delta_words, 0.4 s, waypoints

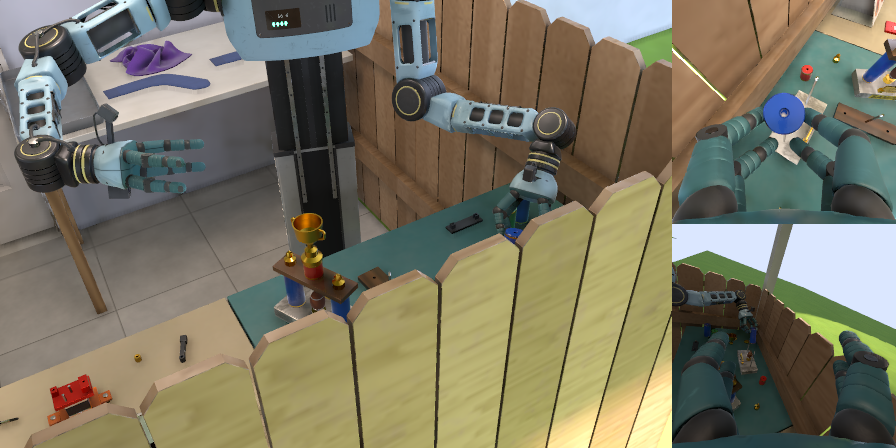R -269 538 843, 100 7 -2, 0 -35 -94, 112, tips 19 -66 131, 19 66 131, -19 66 131, -19 -66 131. L 279 828 963, -38 70 -60, -84 0 54, 32, tips 18 24 131, 19 -24 131, -19 -14 129, -19 14 129. Base. Camera 1035, -5 62 78, 100 8 0

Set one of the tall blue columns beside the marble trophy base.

R right 0 L right 1 down 66 away 1 tipnear 1 close 15t500496499i499506499m500495502r500505502 B500500500
